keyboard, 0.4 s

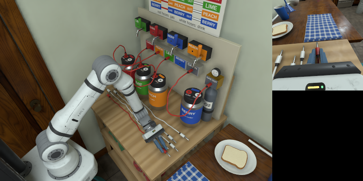R 59 934 553, 49 58 -66, -80 0 -60, 14. Base. Camera 966, -6 67 74, 100 9 0

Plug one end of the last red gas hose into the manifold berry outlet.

> a32 r94 s16 k4 e4 x14
